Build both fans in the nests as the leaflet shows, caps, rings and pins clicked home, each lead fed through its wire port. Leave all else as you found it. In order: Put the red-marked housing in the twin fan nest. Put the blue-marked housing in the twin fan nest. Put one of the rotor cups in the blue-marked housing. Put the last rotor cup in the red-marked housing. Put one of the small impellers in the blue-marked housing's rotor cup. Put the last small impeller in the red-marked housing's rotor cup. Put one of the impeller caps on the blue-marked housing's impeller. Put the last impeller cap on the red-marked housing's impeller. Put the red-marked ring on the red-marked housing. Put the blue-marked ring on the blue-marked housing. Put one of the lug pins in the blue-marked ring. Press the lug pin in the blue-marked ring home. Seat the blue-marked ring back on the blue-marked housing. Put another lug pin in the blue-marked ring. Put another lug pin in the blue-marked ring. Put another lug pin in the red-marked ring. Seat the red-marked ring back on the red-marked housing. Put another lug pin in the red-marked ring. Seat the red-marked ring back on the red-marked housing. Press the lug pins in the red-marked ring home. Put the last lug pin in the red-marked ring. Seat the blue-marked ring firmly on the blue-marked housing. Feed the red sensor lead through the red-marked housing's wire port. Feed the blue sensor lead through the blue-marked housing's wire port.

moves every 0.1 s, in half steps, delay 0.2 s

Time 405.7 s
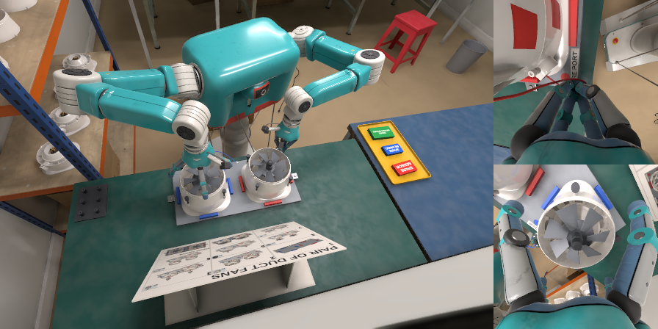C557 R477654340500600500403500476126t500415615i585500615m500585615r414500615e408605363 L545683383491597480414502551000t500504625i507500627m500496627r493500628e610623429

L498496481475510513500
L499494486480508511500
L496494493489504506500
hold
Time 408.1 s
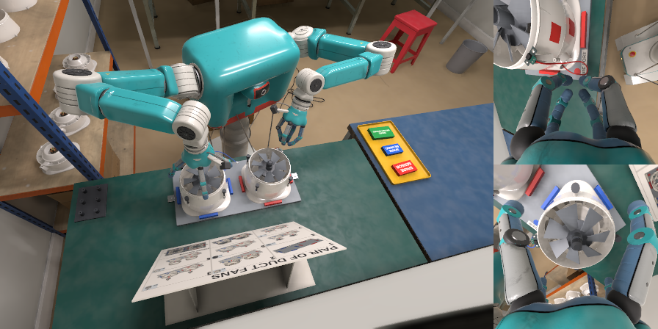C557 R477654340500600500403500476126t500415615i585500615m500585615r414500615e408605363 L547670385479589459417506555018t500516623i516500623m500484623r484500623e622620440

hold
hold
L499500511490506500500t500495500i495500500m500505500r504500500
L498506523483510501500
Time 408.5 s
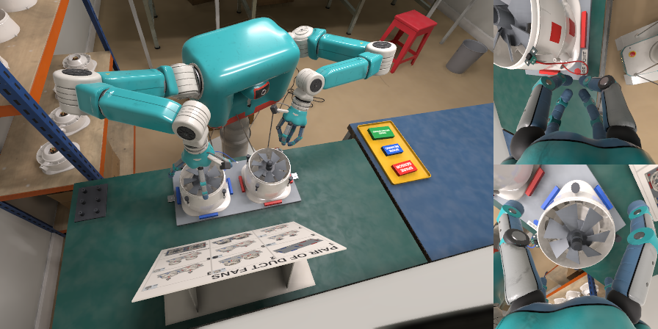C557 R477654340500600500403500476126t500415615i585500615m500585615r414500615e408605363 L547670385479589459417506555018t500516623i516500623m500484623r484500623e622620440

L498518530477512501500t500495500i494500500m500505500r505500500
L497530531476514499500t500495500i494500500m500506500r505500500
L497540528479514499500t500495500i494500500m500506500r505500500
L497546518484510500500t500495500i494500499m500506499r505500500e512542506
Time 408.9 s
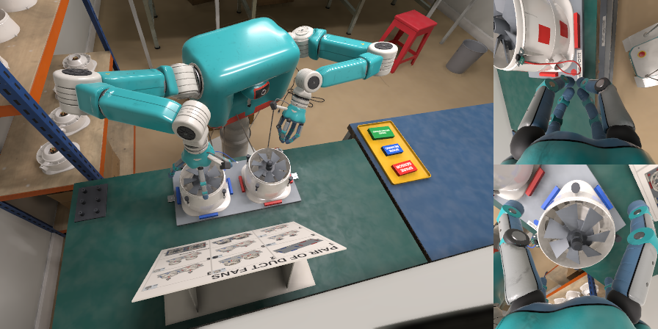C557 R477654340500600500403500476126t500415615i585500615m500585615r414500615e408605363 L546673388476583450420512559010t500511623i512500624m500488623r488500623e625623443

L498542501492504499500t500495500i494500499m500506499r505500500e502534496
L497532487497502500500r506500500
L497518474497502500500t500496498i492500497m500507497r506500497
L495504468t500494496i490500495m500509495r508500495
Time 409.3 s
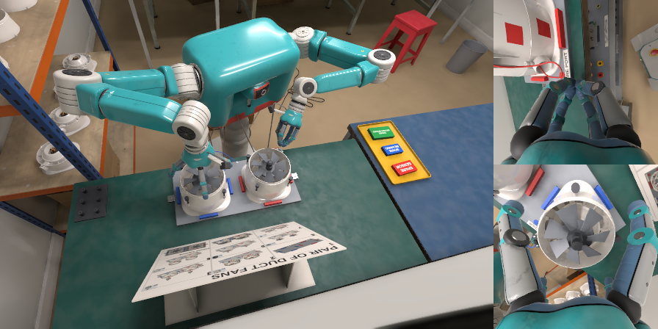C557 R477654340500600500403500476126t500415615i585500615m500585615r414500615e408605363 L546683391472577443425519563001t500507624i508500625m500492624r491500624e629631444

L491496466t500493496i490500495r508500495
L489494468t500492496i488500494m500511495r510500495
L486492470t500489495i483500491m500515492r515500492
L480492475t500488493i482500489m500517490r516500490
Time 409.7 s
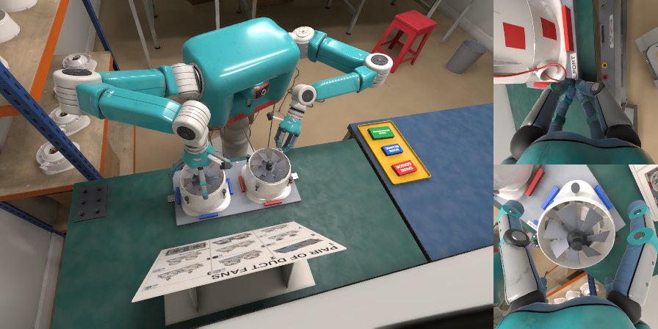C557 R477654340500600500403500476126t500415615i585500615m500585615r414500615e408605363 L544684384471576442425520564000t500506624i507500625m500493624r493500624e626633441

L473492486
L467490494
L466492497r516500491
L471494496
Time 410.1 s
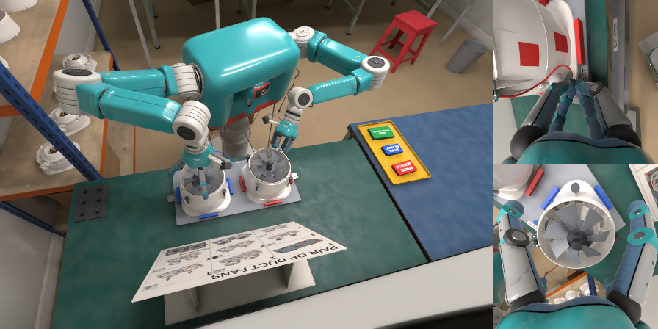C557 R477654340500600500403500476126t500415615i585500615m500585615r414500615e408605363 L539683379471577442425520564000t500506624i506500625m500494624r493500624e622633437

L483496498t500489494
hold
hold
hold
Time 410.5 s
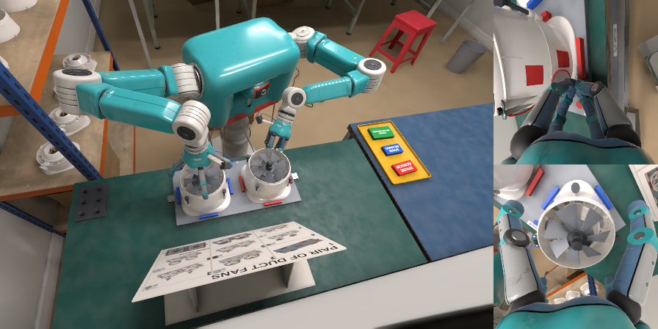C557 R477654340500600500403500476126t500415615i585500615m500585615r414500615e408605363 L535683379472576442425520563000t500506624i506500625m500494624r493500624e617633433

L508496516
L519492536
L528484547503500500500e528478531
L531474547506500498500e528468534
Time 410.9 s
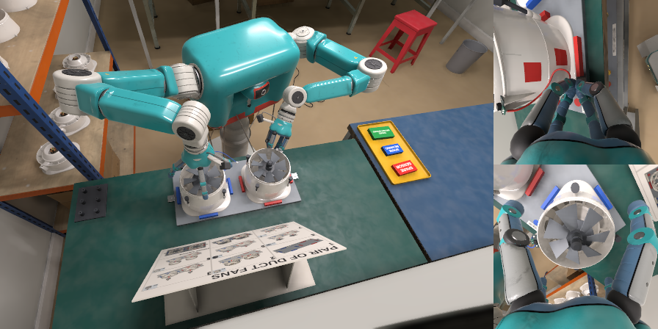C557 R477654339500600501403500476126t500415615i585500615m500585615r414500615e408605363 L536682381471576442425520564000t500506624i506500625m500494624r493500624e618633434

Re500500500 L526458535511500494500e516454529
L519446520516500492500
L512448508515500493500
L508456501513500494500t500491495i486500492m500512493r512500493
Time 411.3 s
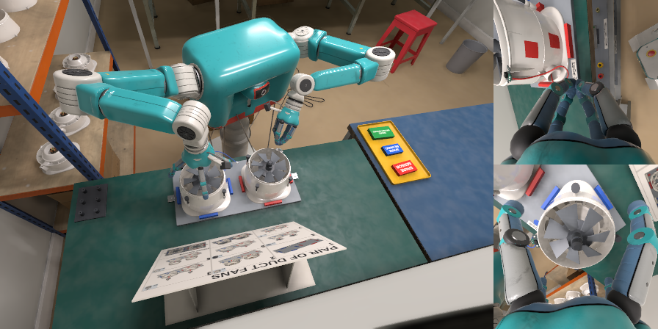C557 R477654340500600500403500476126t500415615i585500615m500585615r414500615e408605363 L542676390474580447426519565000t500506624i506500625m500494624r493500624e624626440

L513454494515500493500t500495497i492500495m500507496r507500496
L518446493518500490500r506500496
L522444492524500488500t500495497
L525446493530500486500
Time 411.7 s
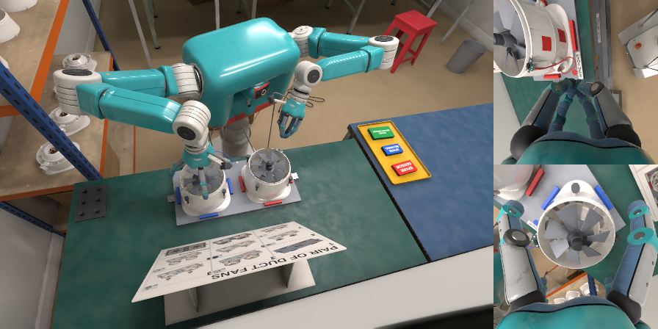C557 R477654340500600500403500476126t500415615i585500615m500585615r414500615e408605363 L546666389478587456427515566000t500506624i507500625m500493624r493500624e623616442

L525450493534500485500i491500496
L525452493535500482500t500495497m500507496
L528454493533500483500i492500496
L528458493530500486500
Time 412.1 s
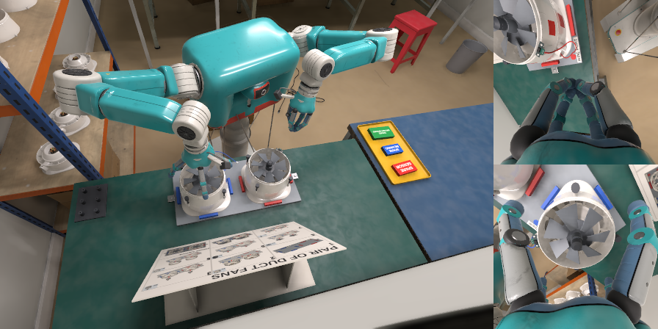C557 R477654340500600500403500476126t500415615i585500615m500585615r414500615e408605363 L552655388489597478428507569000t500506624i507500625m500493624r492500624e617609441

L523472497524500488500
L514488499515500493500
L507494499506500495500t500496497
hold
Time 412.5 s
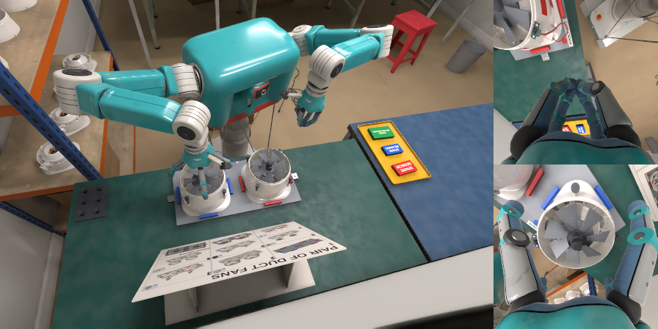C557 R477654340500600500403500476126t500415615i585500615m500585615r414500615e408605363 L557648387498600497429500570000t500506624i507500625m500493624r492500624e610605437

Lr506500497
hold
Lm500506496
Li493500496 B500500495
B500500487
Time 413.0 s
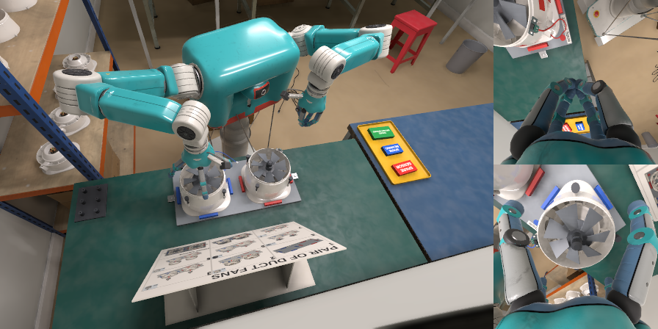C557 R477654340500600500403500476126t500415615i585500615m500585615r414500615e408605363 L558647387500600500429500570000t500507623i507500625m500493624r492500624e609604437

B499500476
B499499466
R497496503 B499498457
L499498498 B498497451
